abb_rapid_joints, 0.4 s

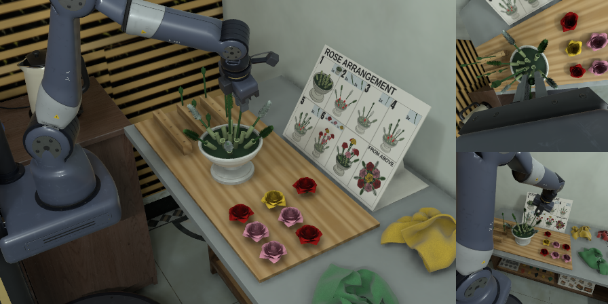R joints 27 25 83 22 69 -33, 500 -131 1096, 21 29 -93, 1 -95 -30, 13. Torso joints 543. Base. Camera -77 -1223 1841, 35 73 -58, 88 -47 -6
MoveAbsJ [26.6,25.5,83.1,22.5,69.3,-32.7], vmax, fine, tool0;
g_MoveTo 13.4;
Set_torso [543.4];
Set_base [0.0,0.0,0.0];

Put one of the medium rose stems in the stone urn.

MoveAbsJ [26.3,25.7,83.4,22.6,68.8,-32.6], vmax, fine, tool0;
g_MoveTo 0.4;
Set_base [0.1,0.0,0.0];
